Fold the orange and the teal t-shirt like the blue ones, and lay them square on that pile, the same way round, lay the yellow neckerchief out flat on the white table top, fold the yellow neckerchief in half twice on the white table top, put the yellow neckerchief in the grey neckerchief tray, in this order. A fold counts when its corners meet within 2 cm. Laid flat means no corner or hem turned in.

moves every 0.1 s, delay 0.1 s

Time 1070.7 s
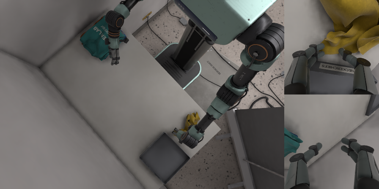C584 R461780330485576437537445425050t500466645i512533647m488533646e526733423 L563827219496600501579504438036t500527646i512474647m488474647e608733272

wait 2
Lt500495500i500505500m500505500
L501505499
Lt500494500i500505500m500505500
Lt500495500i500505500m500505500
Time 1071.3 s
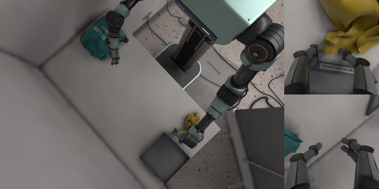C584 R461780330485576437537445425050t500466645i512533647m488533646e526733424 L563827219496600501579504438031t500525646i512477647m488477647e608733273

Lt500495500i500505500m500505500
Lt500495500i500505500m500505500
L501504501t500496500i500505500m500505500
Lt500496500i500505500m500505500
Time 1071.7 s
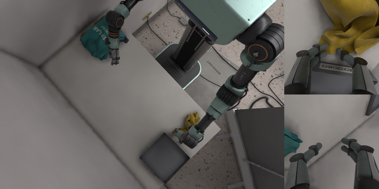C584 R461780330485576437537445425050t500466645i512533647m488533646e526733424 L563828218496600501579504438019t500519645i512482647m488482647e608733272

L501505500t500496500i500505500m500505500
Lt500496501i500505500m500505500
Lt500497501i500505500m500506500
Lt500496501i500505500m500506500
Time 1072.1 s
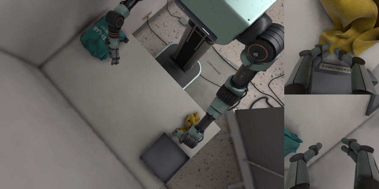C584 R461780330485576437537445425050t500466645i512533647m488533646e526733424 L563828219496600501579504438009t500514645i512487647m488487647e608733272

Lt500495500i500505500m500506500
Lt500495500i500505500m500506500
Lt500495500i500505500m500506500
L502504500t500499500i500506500m500507499
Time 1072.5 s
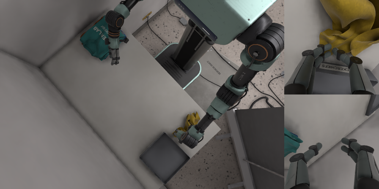C584 R461780331485576437537445425050t500466645i512533647m488533646e526733424 L563828219496600501579504438000t500509646i512492647m488492647e608733272

L502505500i500506500m500507499
Lt500497499i500503499m500504498
Lt500485494i500510495m500511495
L503505500t500475487i500517490m500519490
